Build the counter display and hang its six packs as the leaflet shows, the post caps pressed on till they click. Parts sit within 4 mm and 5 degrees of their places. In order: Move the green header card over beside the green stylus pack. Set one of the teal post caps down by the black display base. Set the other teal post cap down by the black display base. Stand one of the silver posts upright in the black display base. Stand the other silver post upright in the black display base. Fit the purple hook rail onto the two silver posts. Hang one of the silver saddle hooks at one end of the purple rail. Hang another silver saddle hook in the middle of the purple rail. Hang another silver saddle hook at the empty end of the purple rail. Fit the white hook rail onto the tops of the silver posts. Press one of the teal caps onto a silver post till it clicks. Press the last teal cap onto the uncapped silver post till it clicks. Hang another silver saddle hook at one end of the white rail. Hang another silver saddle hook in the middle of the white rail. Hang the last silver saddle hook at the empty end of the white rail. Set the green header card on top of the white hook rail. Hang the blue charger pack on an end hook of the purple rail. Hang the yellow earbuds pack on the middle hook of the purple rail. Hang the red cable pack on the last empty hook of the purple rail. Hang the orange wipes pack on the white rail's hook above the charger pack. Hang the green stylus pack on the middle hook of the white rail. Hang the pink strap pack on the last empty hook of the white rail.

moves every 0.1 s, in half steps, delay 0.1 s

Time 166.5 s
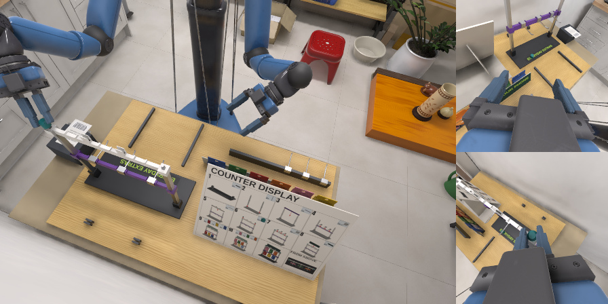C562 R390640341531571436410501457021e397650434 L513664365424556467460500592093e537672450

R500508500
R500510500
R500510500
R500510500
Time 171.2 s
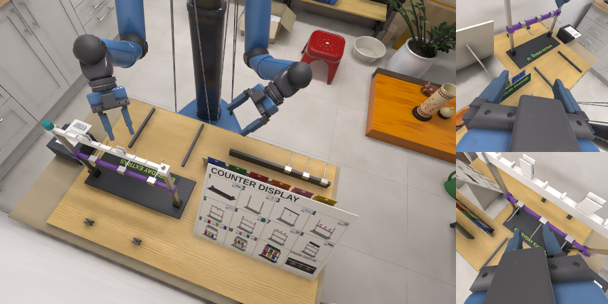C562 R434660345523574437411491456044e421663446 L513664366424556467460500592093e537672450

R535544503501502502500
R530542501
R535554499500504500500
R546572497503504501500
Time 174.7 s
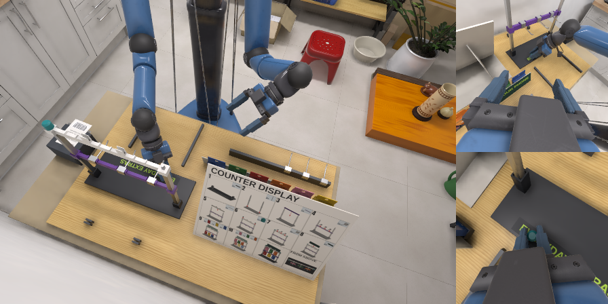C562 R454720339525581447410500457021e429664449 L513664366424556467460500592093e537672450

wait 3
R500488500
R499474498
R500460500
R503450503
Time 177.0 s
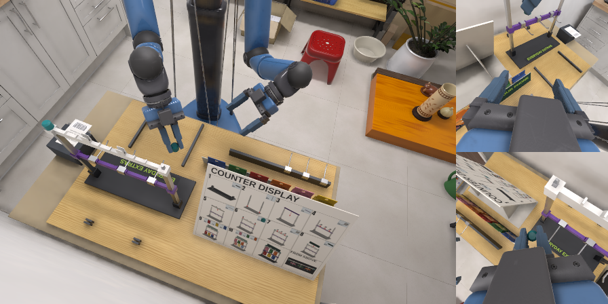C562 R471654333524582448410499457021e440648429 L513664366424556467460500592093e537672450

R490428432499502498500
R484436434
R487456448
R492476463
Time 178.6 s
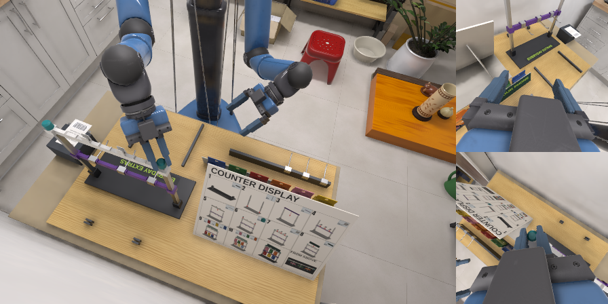C562 R468638313525581448410500457021e439627413 L513664365424556467460500592093e537672450

R501508502
R501510502
R500510500
R500510500
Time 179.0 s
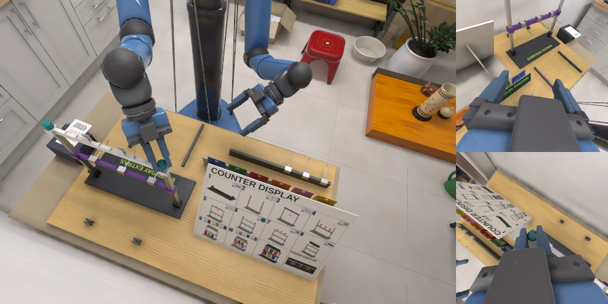C562 R468640313525581448410500457021e439628414 L513664365424556467460500592093e537672450

R500510500
R500508500
R500508500
R500510500
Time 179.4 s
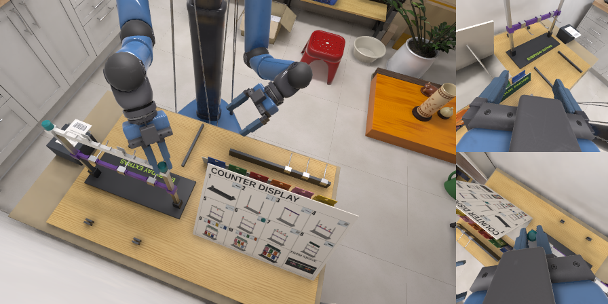C562 R468642313525581448410500457021e439629414 L513664365424556467460500592093e537672450

R500514500
R500518500502500499500
R499524498
R499528496
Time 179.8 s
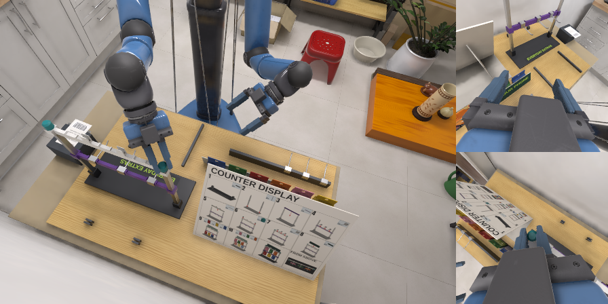C562 R468642313525581447410500457021e439630415 L513664366424556467461501592093e537672450

R499532496
R501536496
R501538497
R499540498
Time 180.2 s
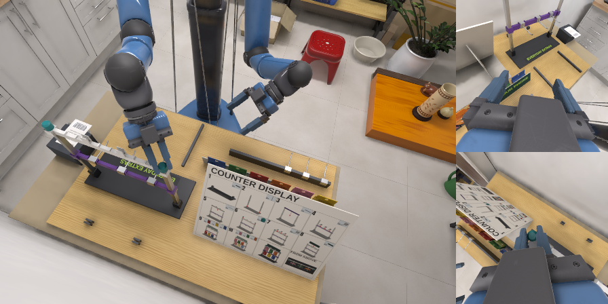C562 R468642313526580445409500457021e438630415 L513664366424556467460501592093e537672450

R499540496
R499542496
hold
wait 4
R499528496504500501500
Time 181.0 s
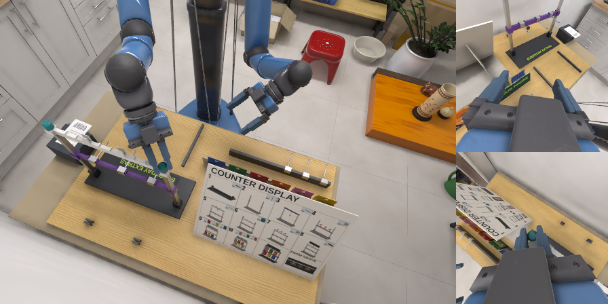C562 R468643313526579445410500457021e438630415 L513664366424556467460501592093e537672450

R499516498503500501500
R501508496502500499500
R501504496500500500517
R500502500
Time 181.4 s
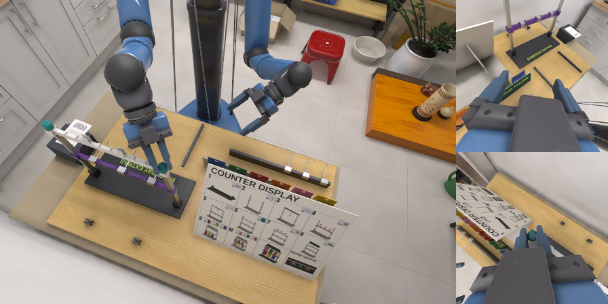C562 R468643312526579445409500458021e438631415 L513664366424556467460500592093e537672450

R501502502
hold
hold
hold
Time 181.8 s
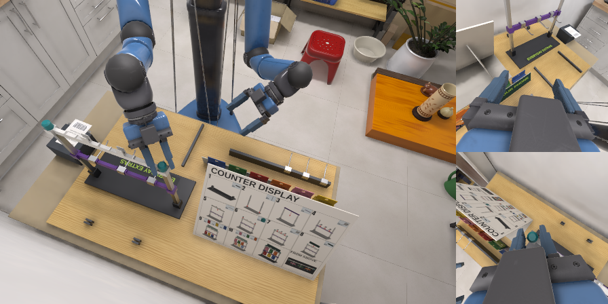C562 R468643313526579445409500457037e438631415 L513664366424556467460500592093e537672450

R500498500 L502502499500500500460
R500486500 L509506503501496497460
R501472502 L522512508503492497460
R497458505 L540528506505484496500
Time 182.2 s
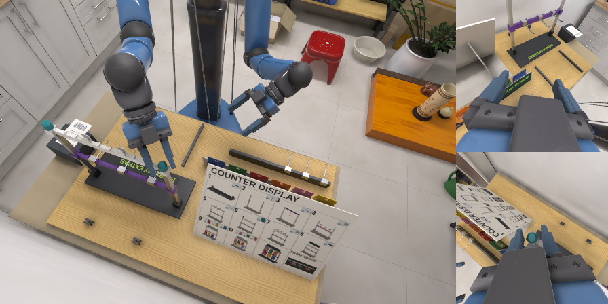C562 R468641312526579445409500457038e439630415 L515665366425557466459500591093e537672451

R493456511 L559542499506476494500
R479472524497500499500 L573552497508472491460
R465494539497500497500 L579556497509470490462
R451512556497500497500 L580558498511468490500
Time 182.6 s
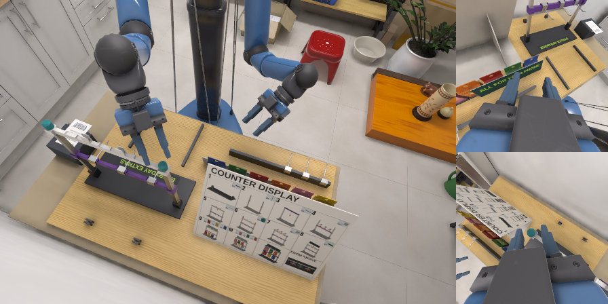C562 R465634316526579444409500458038e438630415 L529675365435562456443498582042e537673456

R439520569495498497500 L580558498511468490500
R434526575494498496500 L580558500511468490500
R434526575494500496500 L582558500509468489500
R434526575495500497500 L582558500509468489500
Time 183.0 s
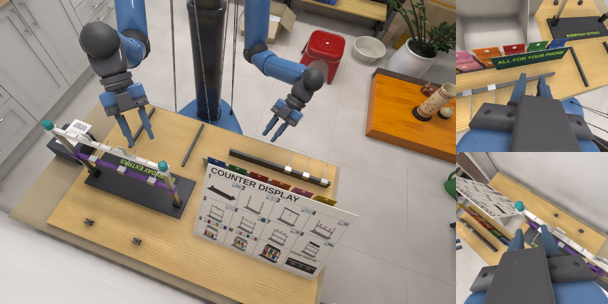C562 R452638331529575441410501457038e430645424 L547688365452570448425497566026e537674460

R434528575495498497500 L584560499511466490500
R436528574493498498500 L584558499511466490500
R434526575494498496500 L578556499509468490500
R434526575494498496500 L561554494508476491500
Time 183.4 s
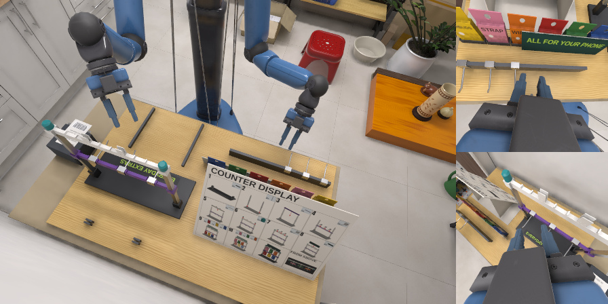C562 R438644348530572437410500456038e422658439 L565701364471577444411498545026e537674461

R435526577495500497500 L542552486506482494500
R435526577495500497500 L520540483503488497500
R434526575495498497500 L504526486501496497500
R434528575494498496500 L499512492
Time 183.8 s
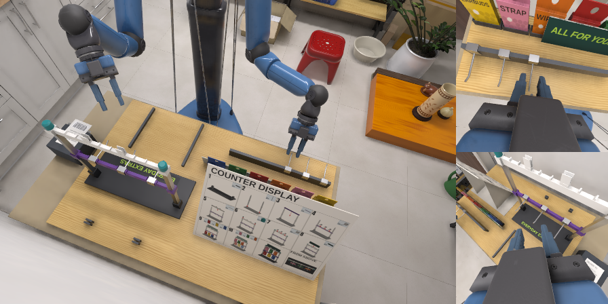C562 R424649365533568434410500456038e416667455 L573711361480580444406500534026e539674459

R435526577494500496500
R435526577493500498500
R434524575493498498540
R436524574494498496540
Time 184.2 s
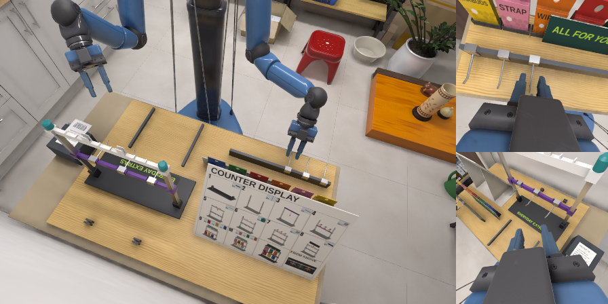C562 R410655382535563431411500455038e414673472 L572712361480581444406501534026e539674459

R436526572494500496540
R436526572495500497540
R436526574495500497540
R439524569495500497540
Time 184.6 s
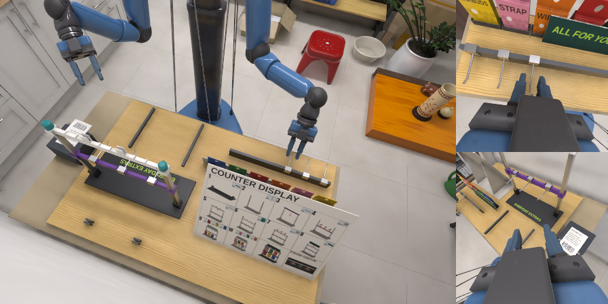C562 R396660399537559428411500455054e417675485 L572712361480581444406501534026e539674459

R446522560495500497532
R462516543
R475510527
R489504512500498500500
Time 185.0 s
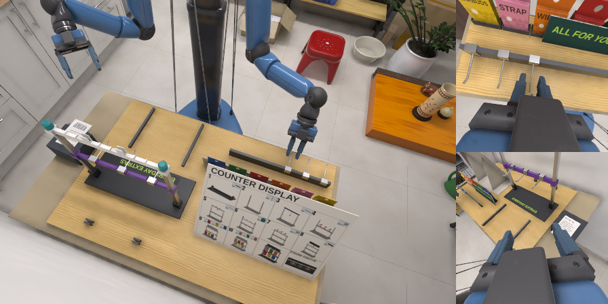C562 R386664411538556426411500455090e420675490 L572712361480581444406501534026e539674459

R497502503
hold
hold
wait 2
L498508494
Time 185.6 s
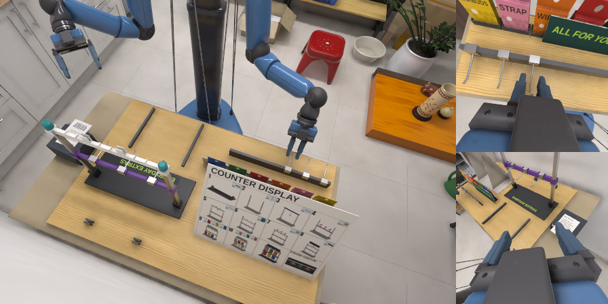C562 R385664412538556427411500454094e420675490 L572712361480581444406501534026e539674459

L496518487
L494524481
L493528479
L494526481
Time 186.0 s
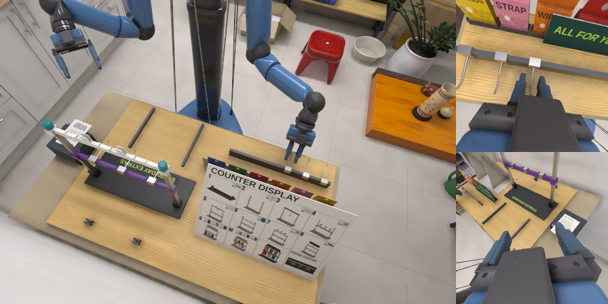C562 R385664412538556427411500454094e420675490 L571716358480581444406501534026e539674458

L496520487
L497510492
hold
hold
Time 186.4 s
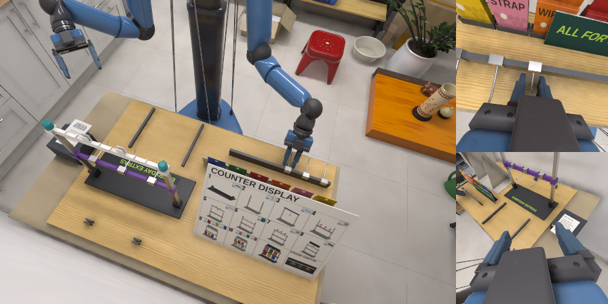C562 R385664412538556427411500454094e420675490 L570720355480581444406501534026e540673456

L501500502500500500474
hold
hold
hold
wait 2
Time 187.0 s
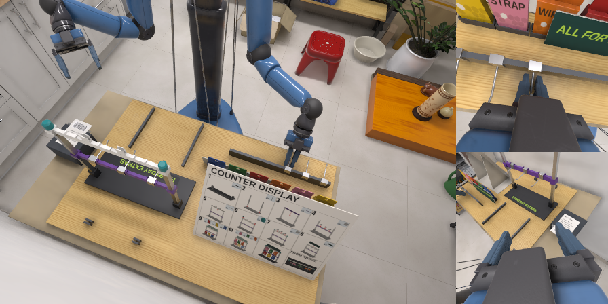C562 R385665412538556427411500454094e420675490 L570720355480581444406501534007e540673456

hold
hold
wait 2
L500486500
L500472500
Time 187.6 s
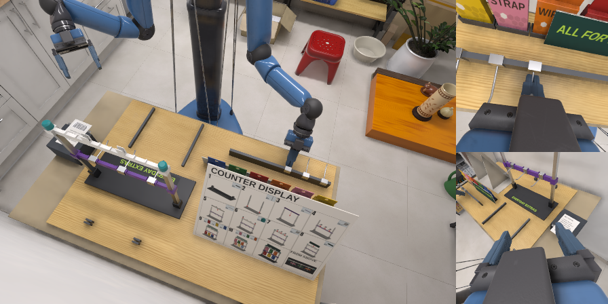C562 R385665412538556427411500454094e420675490 L570720355480581444406501534003e540673456

L496460501
L489452499
L468454498
L442456496
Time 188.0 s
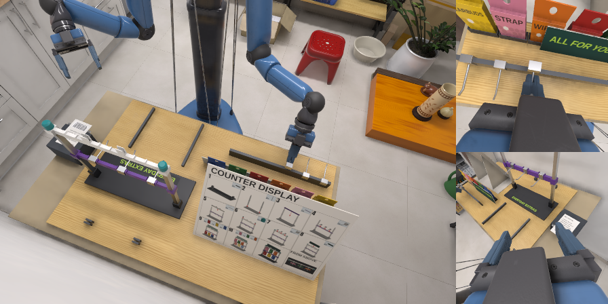C562 R385664412538556427411500454094e420675490 L569711355480581444406501534003e540673456

L420458495
L408458495
L403458495
L403458495
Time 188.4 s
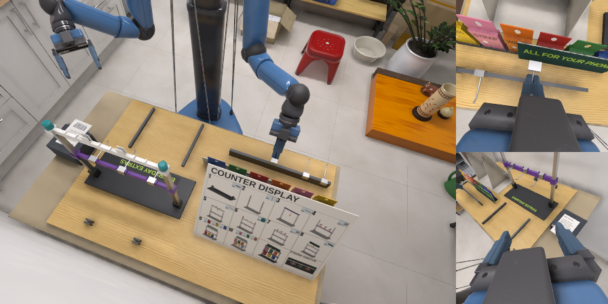C562 R385665412538556427411500454094e420675490 L550701354481581444406501534003e535674459

L403456495
L403458495
L403458495
L403458495
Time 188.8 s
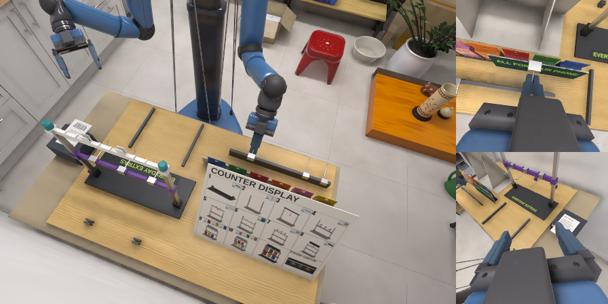C562 R385664412538556427411500454094e420675490 L529692354481581444406501534003e531674460

L403458495
L403456495
L404458497500502500500
L404458497
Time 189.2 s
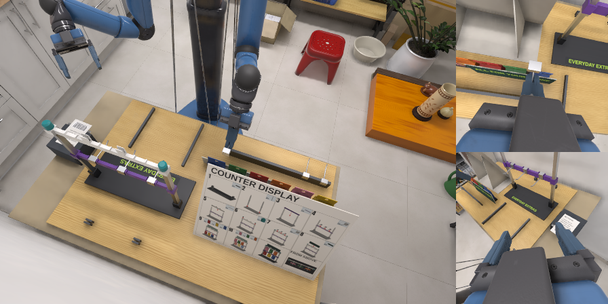C562 R385665412538556427411500454094e420675490 L507683353481581444406501534003e528674456

L403458495
L403458495
L404458497
L404458497
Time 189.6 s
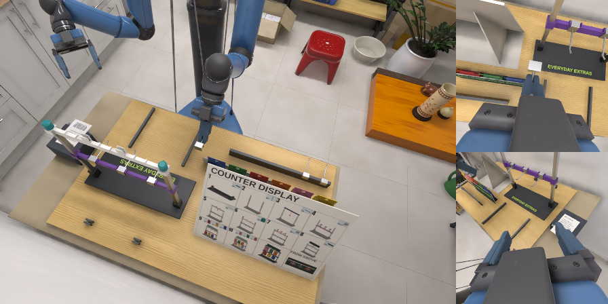C562 R385665412538556427411500454094e420675490 L486673352481581444406501534003e521672448

L401458495
L403458495
L404458497
L404458497
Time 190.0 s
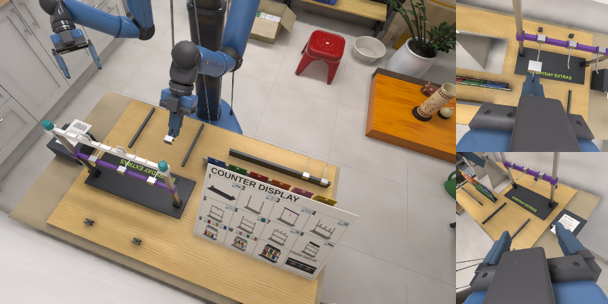C562 R385665412538556427411500454094e420675490 L464664352481581444406501534003e510667439

L403458495
L403458495
L404458492501500502500
L405456488
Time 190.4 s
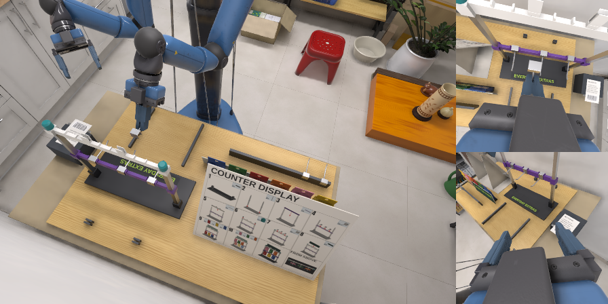C562 R385665412538556427411500454094e420675490 L442655351481581444406501534003e496659432

L404456486
L406456483
L409456480
L416458476
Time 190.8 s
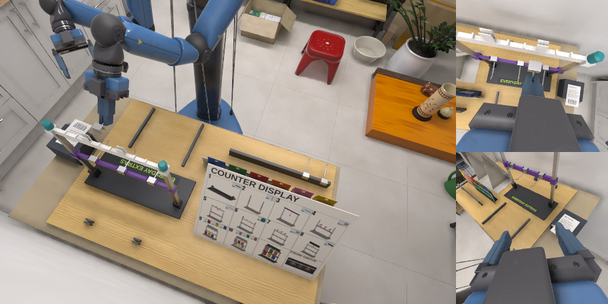C562 R385665412538556427411500454094e420675490 L421646348480581445406501534003e482646426

L432472479
L448488484501502502500
L471506489
L492516494
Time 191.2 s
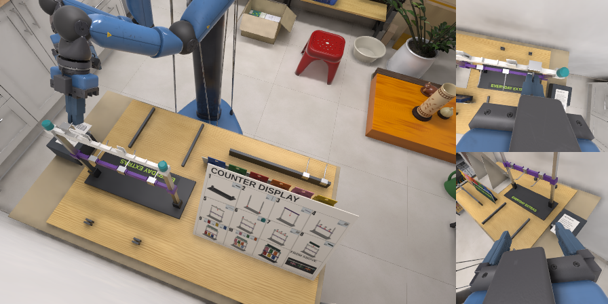C562 R385665412538556427411500454094e420675490 L407641344480581445406500535003e472633422

L500514500
hold
L500500500
hold
hold
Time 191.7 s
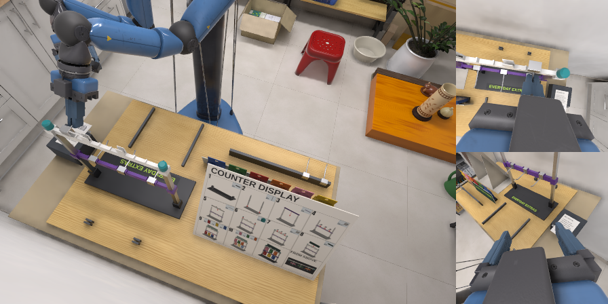C562 R385664412538556427411500454094e420675490 L407643343479581445406500535003e472633422

hold
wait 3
L503502501502500499500
L503506503503502501500
L503510501
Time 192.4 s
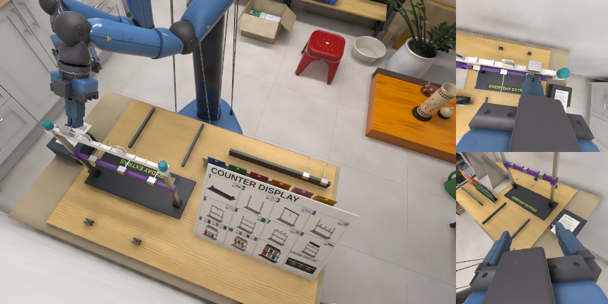C562 R385665412538556427411500454094e420675490 L407644343480581446406500535003e472633422

L502510499
L500510500
L501510502
L501510502
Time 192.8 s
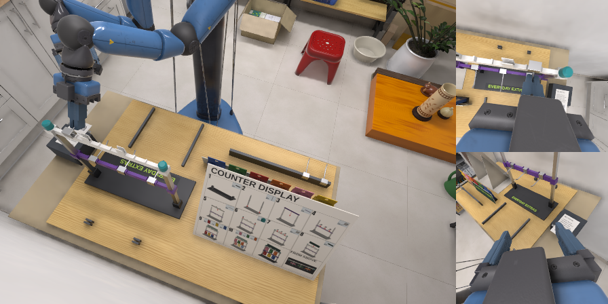C562 R385665412538556427411500454094e420675490 L407646343479582446407499536003e472635422

L500510500
L500510500
L501510502
L501508502
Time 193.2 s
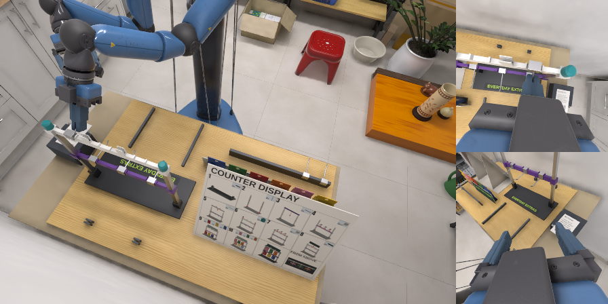C562 R385665412538556427411500454094e420675490 L407648343479582446407499536003e473636423

L500504500
L500504500
L500504500
hold
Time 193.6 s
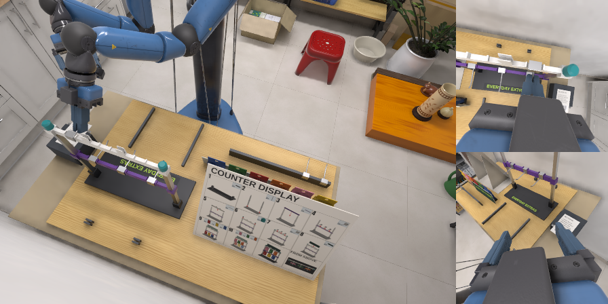C562 R385665412538556427411500454094e420675490 L407650344479582446407499536003e473636423

hold
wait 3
L500502500502500499517
hold
hold
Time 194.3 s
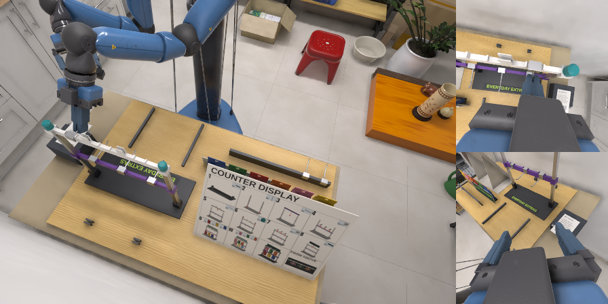C562 R385664412538556427411500454094e420675490 L407650344479582446407499536003e473636423

hold
hold
hold
hold
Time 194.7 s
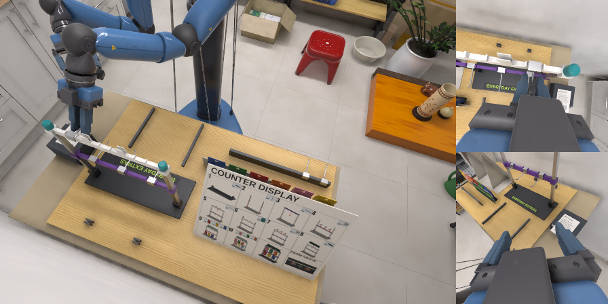C562 R385665412538556427411500454094e420675490 L407650344479582447407499536020e473636423

hold
L502490506
L504480511
L508470518498500501500
L513460527
